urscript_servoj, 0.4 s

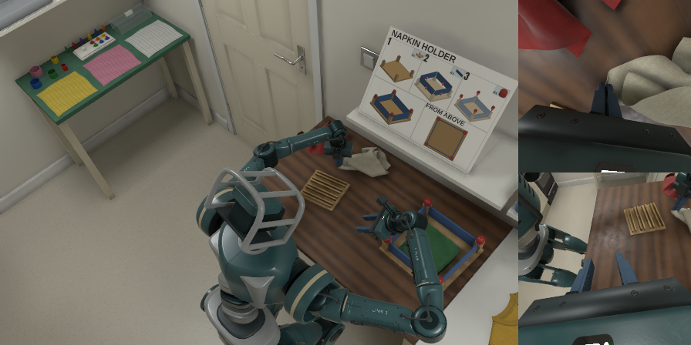R joints 104 66 -94 113 -38 69 -63, 366 -140 972, -19 74 -64, 97 25 0, 41. L joints 79 19 -77 46 -103 88 -124, 628 197 773, 2 -2 -100, 50 -87 3, 3. Torso joints 265. Base. Camera -317 -656 2369, 33 53 -78, 73 -67 -14
servoj([1.8082, 1.1452, -1.6359, 1.9805, -0.6713, 1.2041, -1.0943]) # right
rq_move(161) # right
servoj([1.3791, 0.3395, -1.3395, 0.8065, -1.8057, 1.5344, -2.1724]) # left
rq_move(249) # left
set_torso([0.265])
set_base([0.000, 0.000, 0.0000])

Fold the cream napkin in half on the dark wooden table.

servoj([1.8079, 1.1444, -1.6359, 1.9791, -0.6710, 1.2045, -1.0946]) # right
servoj([1.3787, 0.3271, -1.3418, 0.7913, -1.8072, 1.5307, -2.1752]) # left
rq_move(255) # left
